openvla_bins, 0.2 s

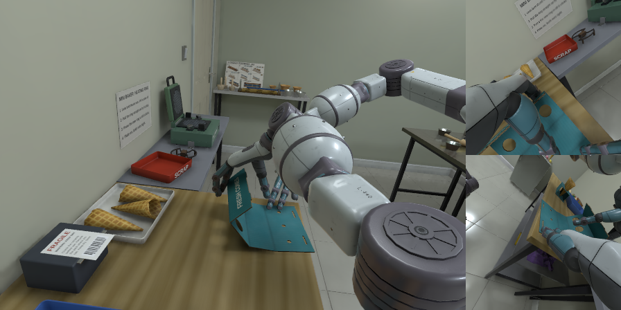R 163 138 998, -27 84 46, -30 38 -87, 35, tips 72 128 92, 38 177 119, 6 190 126. L 31 108 822, -2 93 37, 98 8 -16, 119, tips 21 13 152, 30 -127 154, 6 -130 154. Base. Camera 494, 7 -92 -39

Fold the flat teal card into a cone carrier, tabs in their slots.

128 128 128 128 128 128 43 128 128 128 128 128 128 128 128 128 142 116 122 126 133 129 255 128 128 128 128 128 128 128 128 128 128 128 128
